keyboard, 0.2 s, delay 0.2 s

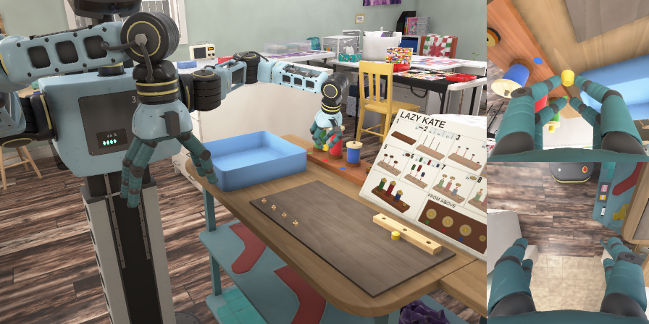R -128 254 557, 0 100 0, 85 0 53, 112, tips 19 -66 131, 19 66 131, -19 66 131, -19 -66 131. L 257 446 1264, -5 93 36, -99 -1 -12, 16, tips 19 15 131, 19 -17 131, -19 -9 129, -19 10 129. Base. Camera 1408, -2 37 93, 100 5 0

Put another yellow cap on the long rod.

L> d18 r18 w39 x15
